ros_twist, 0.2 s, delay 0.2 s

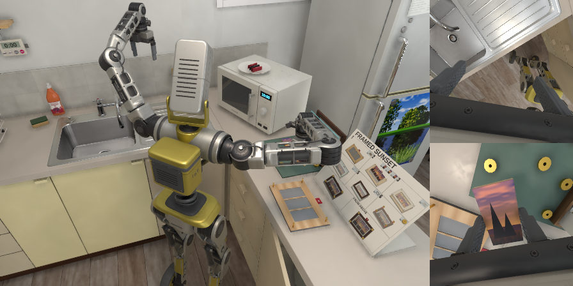R 416 -362 114, 1 0 -100, 98 -22 1, 55. L 340 442 500, 0 0 -100, 0 -100 0, 110. Base. Camera -713 -527 1007, 70 39 -60, 48 -88 -1

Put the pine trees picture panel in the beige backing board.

right_twist: {linear: {x: -0.087, y: -0.016, z: 0.007}, angular: {x: 0.00, y: -0.01, z: -1.50}}
right_gripper: {position: 0.045}
left_twist: {linear: {x: 0.000, y: 0.000, z: 0.000}, angular: {x: 0.00, y: 0.00, z: 0.00}}
left_gripper: {position: 0.110}
cmd_vel: {linear: {x: 0.000, y: 0.000}, angular: {z: 0.00}}
